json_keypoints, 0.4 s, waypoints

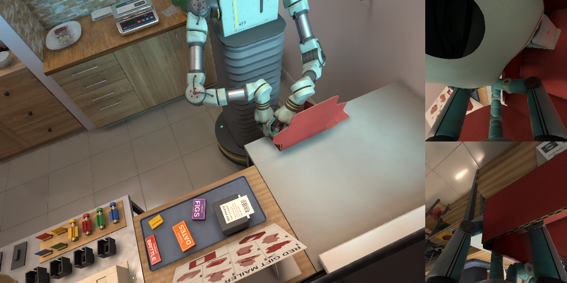R 472 -92 803, 29 0 -96, 82 52 25, 3, tips 0 -4 144, 16 9 142, -4 4 146. L 533 -92 862, 12 -56 -82, -49 68 -54, 0, tips 0 4 134, 5 -3 141, -5 -3 141. Base. Camera 1108 -426 1802, -57 6 -82, 32 93 -16
{"right": {"points": [437.1, -91.8, 917.4, 463.0, -97.5, 799.8, 481.5, -85.7, 805.5], "thumb": [0.0, -4.2, 144.2], "index": [16.1, 8.6, 142.3], "middle": [-3.5, 4.4, 145.8]}, "left": {"points": [518.7, -24.3, 959.6, 527.8, -85.2, 856.1, 537.6, -98.9, 867.0], "thumb": [0.0, 4.2, 133.9], "index": [5.4, -3.0, 141.4], "middle": [-5.2, -3.0, 141.3]}, "base": [0.0, 0.0, 0.000]}

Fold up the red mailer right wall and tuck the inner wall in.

{"right": {"points": [437.1, -91.4, 919.0, 455.5, -101.2, 799.1, 488.6, -80.0, 809.2], "thumb": [0.0, 17.8, 128.2], "index": [-5.1, -2.7, 128.2], "middle": [26.5, -15.5, 116.8]}, "left": {"points": [519.8, -23.1, 948.4, 526.7, -80.8, 842.4, 540.6, -100.4, 857.8], "thumb": [0.0, 0.3, 132.0], "index": [-15.5, 11.0, 121.5], "middle": [14.8, 11.0, 121.3]}, "base": [0.1, 0.0, 0.000]}
